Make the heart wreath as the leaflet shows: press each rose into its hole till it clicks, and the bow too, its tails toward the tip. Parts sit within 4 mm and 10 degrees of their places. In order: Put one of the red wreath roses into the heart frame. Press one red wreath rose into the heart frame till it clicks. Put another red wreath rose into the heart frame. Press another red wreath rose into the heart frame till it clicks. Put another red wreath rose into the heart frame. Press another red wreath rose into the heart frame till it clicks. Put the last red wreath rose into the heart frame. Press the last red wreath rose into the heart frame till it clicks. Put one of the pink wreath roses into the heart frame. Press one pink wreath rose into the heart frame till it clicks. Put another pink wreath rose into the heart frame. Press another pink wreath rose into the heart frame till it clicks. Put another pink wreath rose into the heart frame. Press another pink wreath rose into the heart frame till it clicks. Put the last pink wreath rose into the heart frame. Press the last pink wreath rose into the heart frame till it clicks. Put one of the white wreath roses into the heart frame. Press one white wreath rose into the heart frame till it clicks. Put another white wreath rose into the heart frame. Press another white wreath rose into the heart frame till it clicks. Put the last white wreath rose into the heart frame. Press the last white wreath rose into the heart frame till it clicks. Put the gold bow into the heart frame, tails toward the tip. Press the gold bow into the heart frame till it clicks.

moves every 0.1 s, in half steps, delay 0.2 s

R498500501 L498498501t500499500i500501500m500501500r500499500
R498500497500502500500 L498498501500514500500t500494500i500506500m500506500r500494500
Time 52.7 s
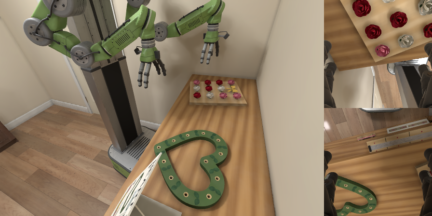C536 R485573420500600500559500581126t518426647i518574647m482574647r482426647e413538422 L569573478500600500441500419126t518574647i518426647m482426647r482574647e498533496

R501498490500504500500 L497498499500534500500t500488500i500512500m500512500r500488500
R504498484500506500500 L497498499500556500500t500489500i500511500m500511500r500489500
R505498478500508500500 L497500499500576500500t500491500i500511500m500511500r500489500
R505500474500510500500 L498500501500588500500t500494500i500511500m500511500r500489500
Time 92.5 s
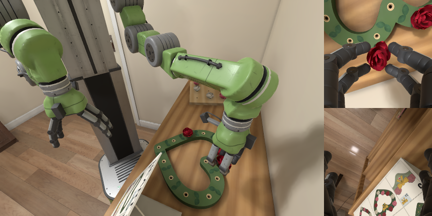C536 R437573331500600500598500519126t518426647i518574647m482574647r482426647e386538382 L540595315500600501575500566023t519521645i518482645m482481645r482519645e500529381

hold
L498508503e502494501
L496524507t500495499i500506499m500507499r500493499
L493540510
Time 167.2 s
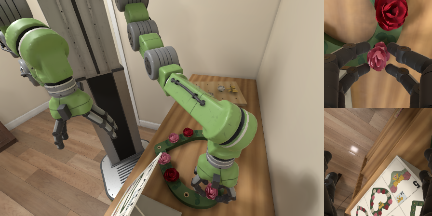C536 R442573329500600500598500519126t518426647i518574647m482574647r482426647e391537380 L529610304500600500593501463022t518520646i518481646m482481646r482520646e498538374

hold
hold
hold
hold
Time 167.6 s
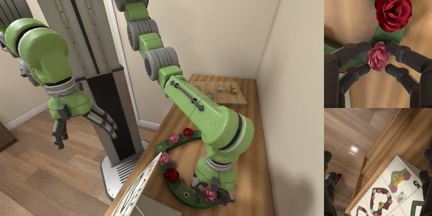C536 R442573329500600500598500519126t518426647i518574647m482574647r482426647e391537380 L529612304500600500593500463021t519519645i518482646m482481645r482519645e498539374

L501498503
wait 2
Lt500499499i500502499m500503499r500497499
Lt500501500i500501500m500501500r500500501
Li500499500m500499500r500501500
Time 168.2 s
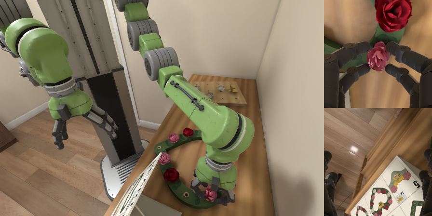C536 R442573329500600500598500519126t518426647i518574647m482574647r482426647e391537380 L529612304500600500593500463021t519519645i518481646m482481645r482519645e498539374

Lt500502500i500498500m500498500r500502500
Lt500502500i500497500m500498500r500502499
Lt500503500i500497500m500498500r500503500
Lt500509500i500490500m500491500r500509500
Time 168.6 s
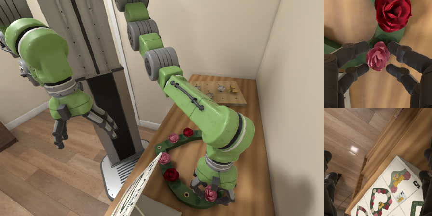C536 R442573329500600500598500519126t518426647i518574647m482574647r482426647e391537380 L529612304500600500593500463026t519521645i518479646m482478646r482521645e498539374

Lt500509501i500490500m500488500r500509501
Lm500490501
Lt499503501m500496501r500504501
L499492502m500500501
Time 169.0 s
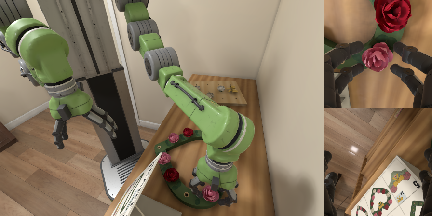C536 R442573329500600500598500519126t518426647i518574647m482574647r482426647e391537380 L529612304500600500593500463044t519530646i518470646m482468646r482530646e498539374

L499480502t500501500
L498474503t500501500
L498474503m500501500
L499480502
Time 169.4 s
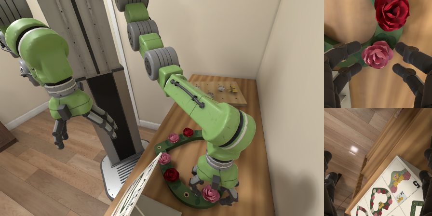C536 R442573329500600500598500519126t518426647i518574647m482574647r482426647e391537380 L529609304500600500593500463047t519532646i518468646m482467647r482531647e498539374

hold
L501496503
hold
hold
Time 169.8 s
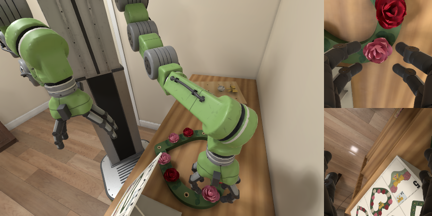C536 R442573329500600500598500519126t518426647i518574647m482574647r482426647e391537380 L529607304500600500593500463047t518532646i518468646m482468647r482531647e498538374

L499500502t500495500i500505501m500506500r500494500
Lt500489500i500510501m500512500r500489500
L499500502t500488500i500511500m500513500r500488500
Lt500488500i500513500m500513500r500488500
L498502503t500498500i500505499m500504499r500496499
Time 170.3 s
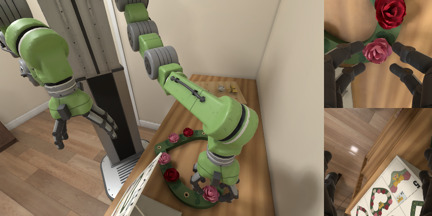C536 R442573329500600500598500519126t518426647i518574647m482574647r482426647e391537380 L529607304500600500593500463034t518524647i518474647m482475647r482525647e498538374

Lt500494498i500510497m500509497r500491497
L499502502t500497500i500504500m500503500r500497500
Lt500498500i500503500m500503500r500498500
L499502502t500497499i500505499m500507498r500495499
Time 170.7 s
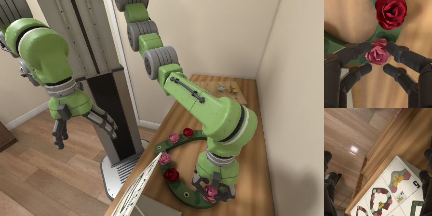C536 R442573329500600500598500519126t518426647i518574647m482574647r482426647e391537380 L529608304500600500593500463012t518515646i518486645m482485646r482514645e498538374

L497506501i500505498r500495498
L497512501
L499520502t500497499i500505498m500508498r500493498
L501528503t500496499i500506498m500508498r500493498
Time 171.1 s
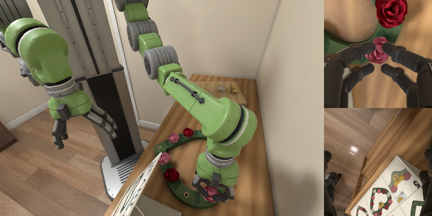C536 R441573329500600500598500519126t518426647i518574647m482574647r482426647e391537380 L528608303500600500593500463008t518512645i518489645m482488645r482512645e498538374

L499534504t500496499i500507498m500508497r500491497
L499534504t500496499i500509498m500510497r500490497
hold
Lm500509497
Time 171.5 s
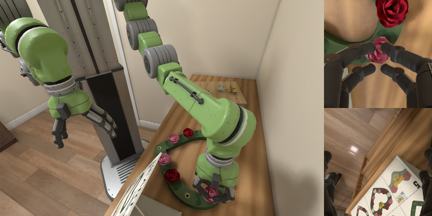C536 R441572329500600500598500519126t518426647i518574647m482574647r482426647e391537380 L529608303501600499593499463006t519511644i518489644m482489644r482512645e498537373

Lt500495499
Lm500509497
L496526509t500497499i500507498m500508497r500491497
L496504509t499505500i500498500m500498500r500501499
L497474515503498502500t499517501i500484502m500483502r500513501
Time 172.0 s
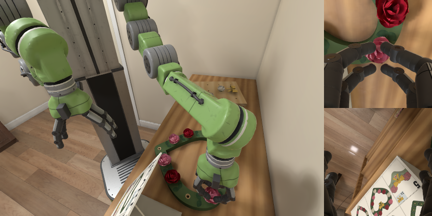C536 R441572329500600500598500519126t518426647i518574647m482574647r482426647e391538380 L529608302501600499593499463004t519510645i518490644m482490644r482512645e498538373

L503438528502494501500t500522502i500476503m500474503r500520502
L510422550500488500500r500518502
L517452583500478500500m500489501
L525484605500472500500
